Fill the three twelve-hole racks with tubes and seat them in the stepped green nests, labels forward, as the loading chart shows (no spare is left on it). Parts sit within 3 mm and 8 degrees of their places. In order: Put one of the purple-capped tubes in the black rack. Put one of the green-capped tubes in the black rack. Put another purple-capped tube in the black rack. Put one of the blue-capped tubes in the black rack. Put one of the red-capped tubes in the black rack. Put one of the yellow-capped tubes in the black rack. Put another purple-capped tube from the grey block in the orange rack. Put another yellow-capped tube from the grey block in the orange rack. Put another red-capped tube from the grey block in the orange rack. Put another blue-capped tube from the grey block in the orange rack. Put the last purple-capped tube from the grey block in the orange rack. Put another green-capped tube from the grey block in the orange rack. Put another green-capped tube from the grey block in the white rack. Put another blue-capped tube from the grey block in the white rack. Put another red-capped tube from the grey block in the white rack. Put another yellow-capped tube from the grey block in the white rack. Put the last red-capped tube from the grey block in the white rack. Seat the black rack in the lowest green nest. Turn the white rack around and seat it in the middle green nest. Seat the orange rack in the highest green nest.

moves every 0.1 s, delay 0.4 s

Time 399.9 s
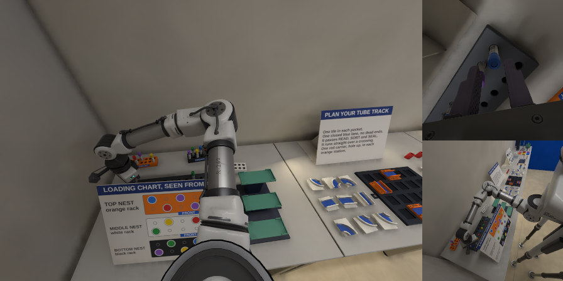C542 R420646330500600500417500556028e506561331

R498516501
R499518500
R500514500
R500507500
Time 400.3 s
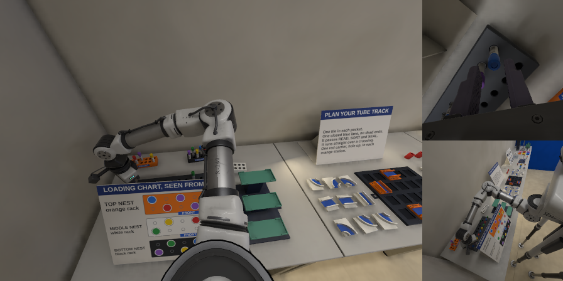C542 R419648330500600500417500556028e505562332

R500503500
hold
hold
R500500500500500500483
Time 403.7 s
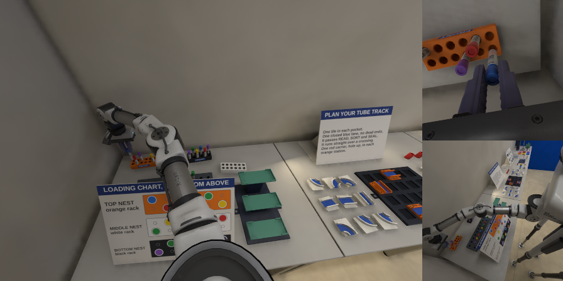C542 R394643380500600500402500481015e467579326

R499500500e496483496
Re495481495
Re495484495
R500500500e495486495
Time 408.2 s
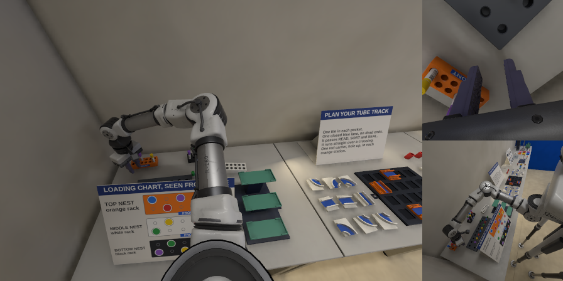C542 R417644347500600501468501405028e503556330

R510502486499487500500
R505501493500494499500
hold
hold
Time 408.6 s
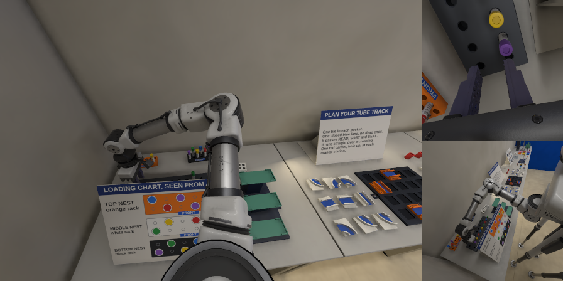C542 R427646333499600500513500401028e513558330

hold
R500505500
R501511501
R500517501
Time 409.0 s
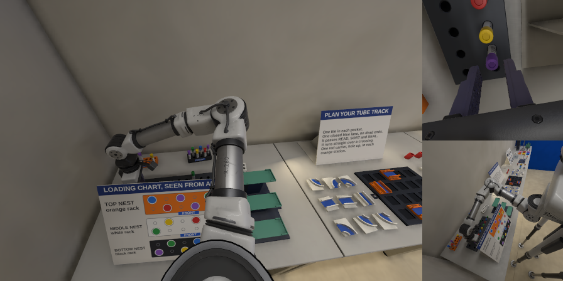C542 R428646331500600500518500402028e513558330

R500519500
R500514500
R500507500
R500502500
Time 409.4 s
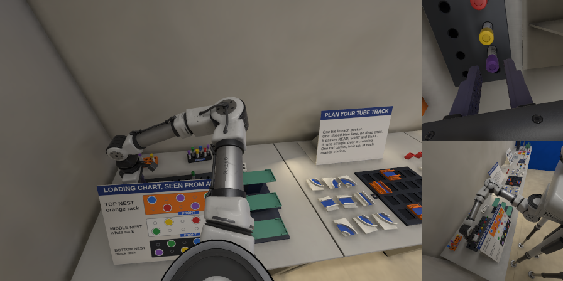C542 R428650331500600500518500402028e513561331

R500501500
hold
R500500500500500500483
hold
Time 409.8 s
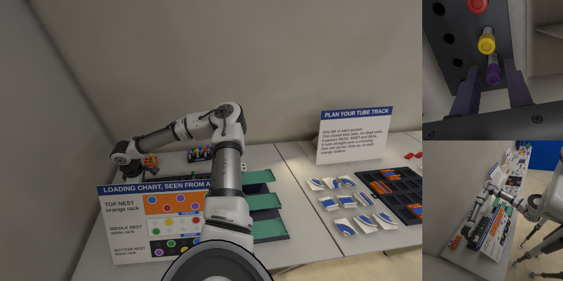C542 R428654331500600500518500402028e512563331

hold
hold
hold
hold
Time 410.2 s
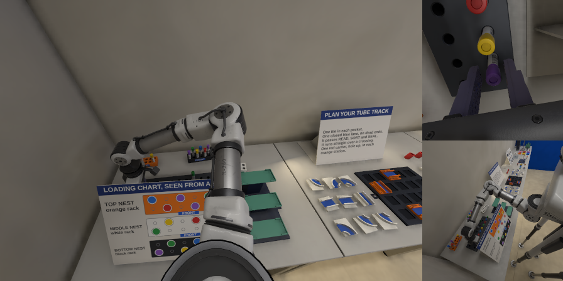C542 R428654331500600500518500402020e512563331

R500499500
R500491500e501493498
R500482500e503489497
R500469501e505483495
R499462503e505480494
R497465509e502484495
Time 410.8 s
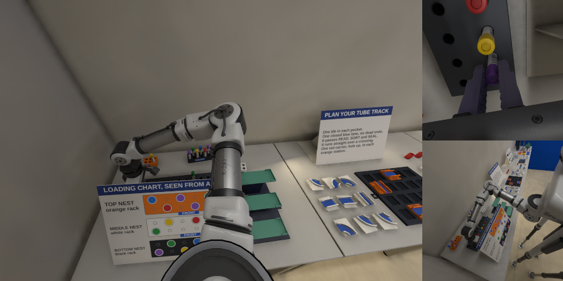C542 R428651331500600500518500402015e513562331

R494475519e498493498
R489489532e491503502
R485501543e484511505
R482508549e478517507
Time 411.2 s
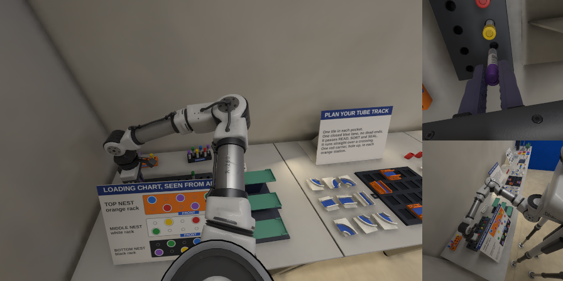C542 R427638334500600500518500402015e514555329

R482510552500500501500e475520507
R482510552e471520506
R483511551e470520504
R485510545e471517502
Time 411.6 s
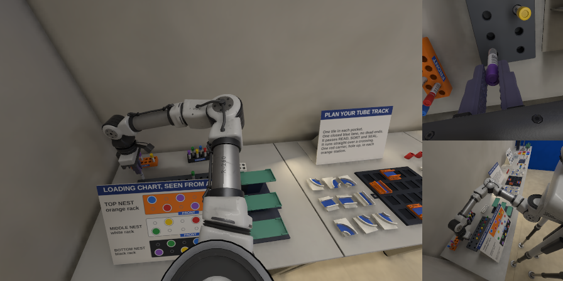C542 R421638352501600500518500402015e508559331

R487508538
R490506528
R493504519
R497502510
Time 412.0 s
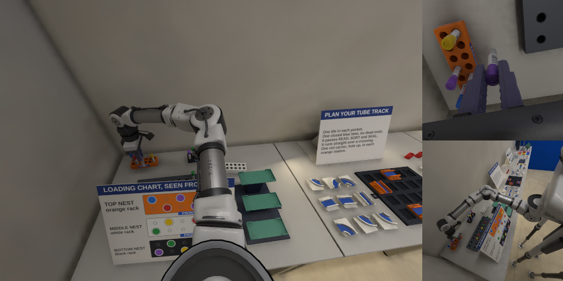C542 R415641371500600499518499402015e496567332

hold
hold
R500500500
R500501500
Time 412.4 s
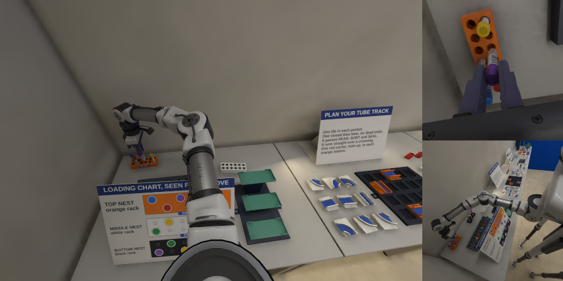C542 R412642378500600500518500402015e489571332

R499505500
R499511499
R499516499
R499518499
R500518500
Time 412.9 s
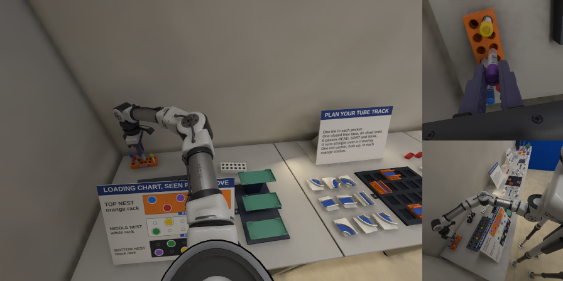C542 R412643378500600500518500402015e489572332

R500517500e498505500
R500511500
R499505500500500500513
R500501500
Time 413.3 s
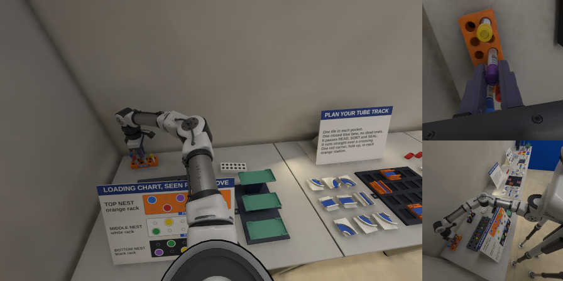C542 R412650378500600500518500402015e488576333

hold
hold
hold
hold
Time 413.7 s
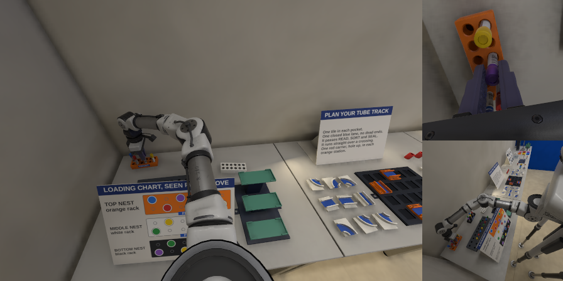C542 R412653378500600500518500402015e488576333

R500499500
R500491500
R501481499
R505471498
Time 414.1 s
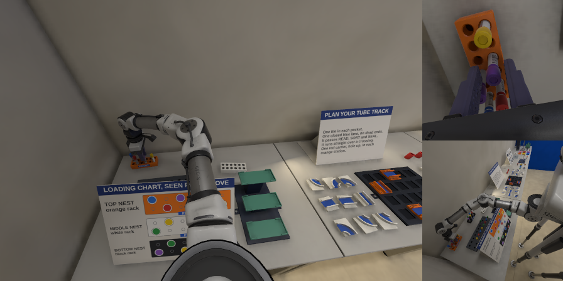C542 R412653378500600500518500402028e488576333

R511468496
R525476491e530479500
R538488486e544480499
R548498482e554484497
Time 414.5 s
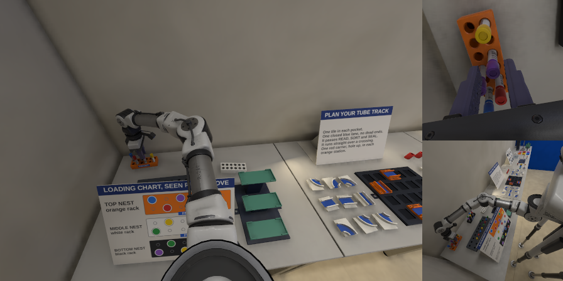C542 R412646377500600500518500402028e490573333

R552503480e555488495
R554506479e556490491
R555506479e554491488
R555506479e553491484
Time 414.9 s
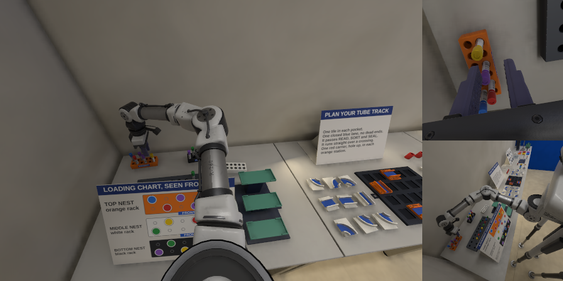C542 R426640372500600500518500402028e506565332

R555505479500500500500e551491481
R554506479e549492478
R553505480e546493476
R548506482e541495476
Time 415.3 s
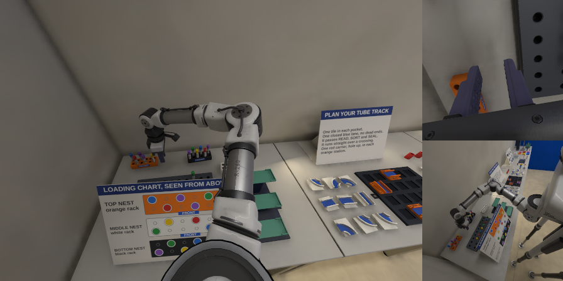C542 R449642363500600500518500402028e529561328

R541505485e534496478
R530504488
R521503492
R510502496
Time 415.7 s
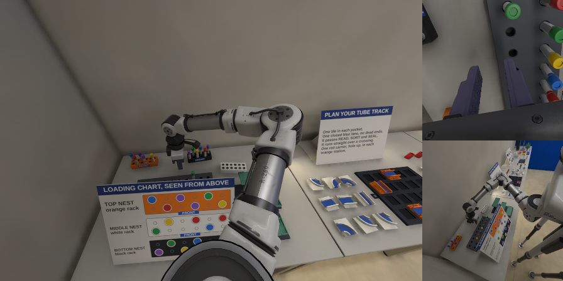C542 R472645354499600500518500402028e548558318

hold
R500500500
hold
hold
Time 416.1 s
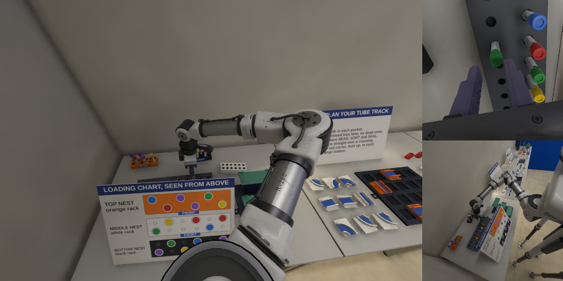C542 R480646352499600500518500402028e556557313

R501505498
R501511497
R501516497
R500517499e497506504
R500513500
R500507500
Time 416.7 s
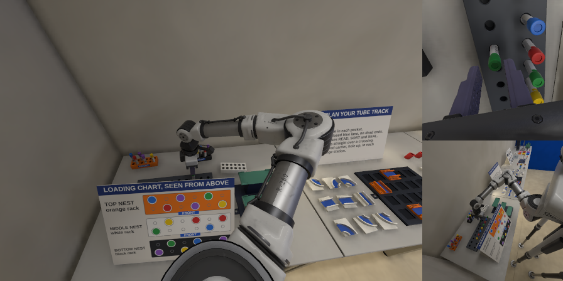C542 R480649351500600500518500402028e556559313

hold
R500501500
R500500501500500500483
hold
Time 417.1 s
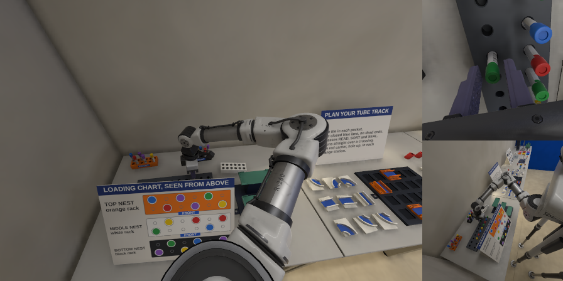C542 R480653350500600500518500402028e555561314

R500500500
hold
hold
hold
R500498500
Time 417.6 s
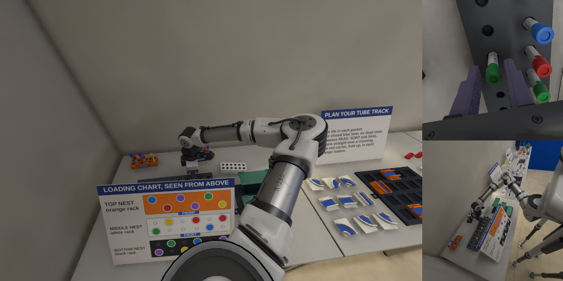C542 R480653351500600500518500402024e555561314

R500490500
R500479500
R499465501
R496455502e503490494
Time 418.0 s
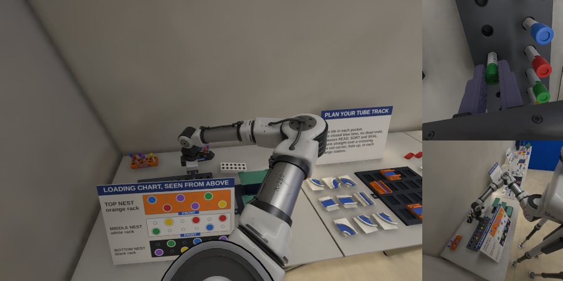C542 R480653351500600500518500402015e555561314

R486457507e495495502
R475468513e481498513
R461479520e465497523
R452485524e456499527
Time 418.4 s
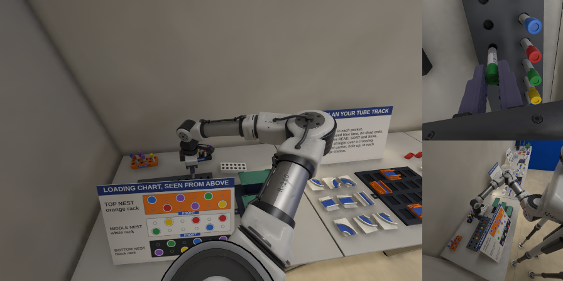C542 R479638351500600500518500402015e557556312

R448489526e451501527
R448490527
R448490527
R447490527e445507519
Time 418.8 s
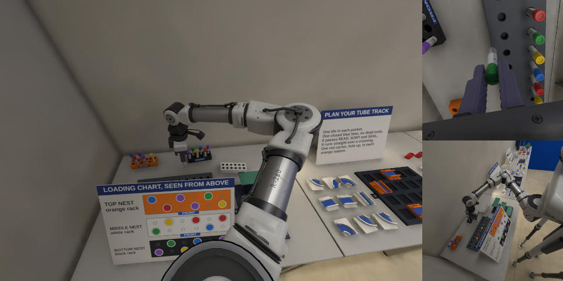C542 R465630358500600499518499402015e545555319

R447490527501499500500e442505515
R449491527e441506511
R452494526e443508507
R457500523e446512505
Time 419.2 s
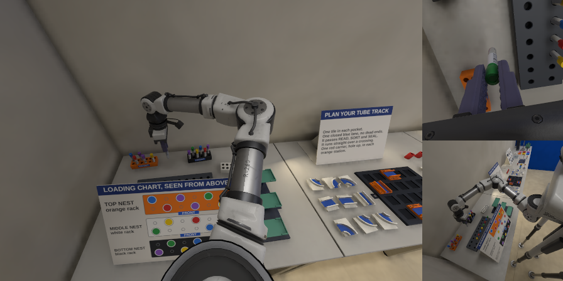C542 R441625371500600499518499402015e523558328

R468515518e459516503
R479531512e473521503
R488541508e484522503
R493542505500500500500e490522502
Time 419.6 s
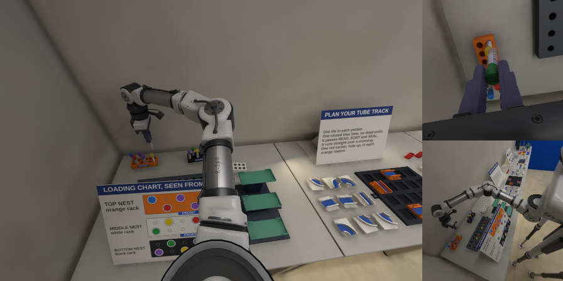C542 R423622380500600500519500402015e499561331

R497534502
R498523501
R499512501
R500504500
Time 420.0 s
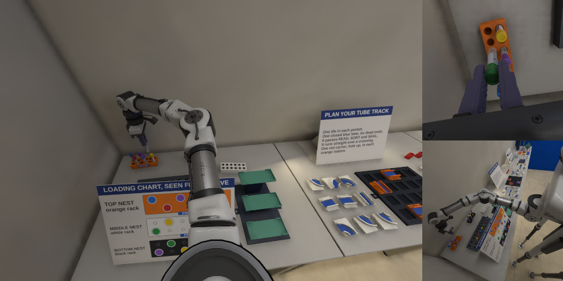C542 R416639384500600500519500402015e490570332

hold
hold
hold
hold
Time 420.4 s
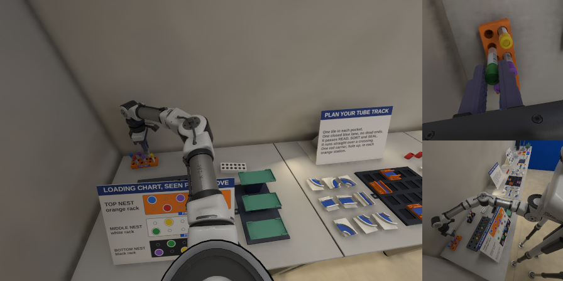C542 R416643384500600500519500402015e489574333

R500504501500501501500
R500508501500501502500
R500514501499500502500
R500517501
R500519500
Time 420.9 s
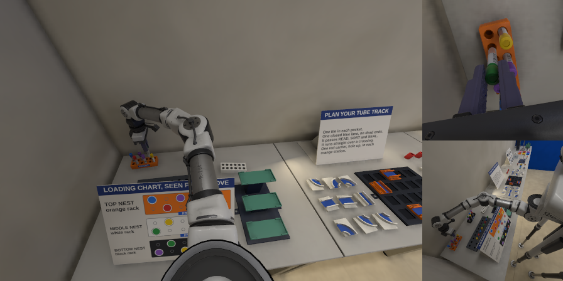C542 R416644384499600500518500402015e490574333

R500517500
R500511500e500501499
R500505500501500500513e500499500
R500501500e501499500
